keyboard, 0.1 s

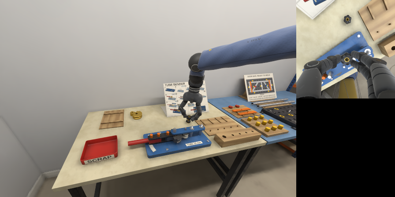R 267 429 602, 0 100 0, 90 0 -43, 26, tips 0 -23 176, 15 25 178, -15 26 178. Base. Camera 585, 0 44 90, 100 0 0

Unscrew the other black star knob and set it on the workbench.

> a6 f16 w24 e9 x15
